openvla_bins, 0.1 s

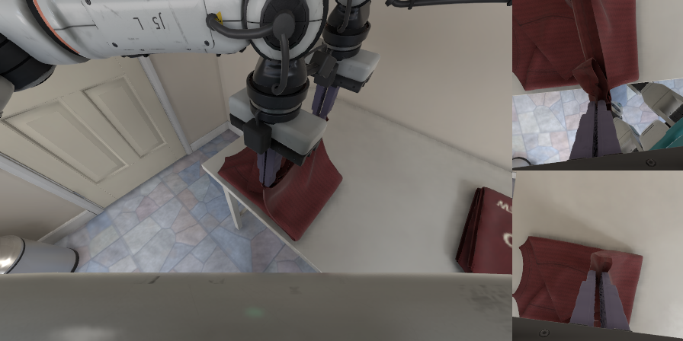R 161 -133 444, 9 48 87, 76 53 -38, 8. L 23 15 353, 0 57 82, 76 54 -37, 2. Base. Head 0 55. Camera 1313, 0 -57 -82

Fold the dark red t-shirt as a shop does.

134 130 127 128 130 131 9 132 129 128 128 130 131 2 128 128 131 128 128
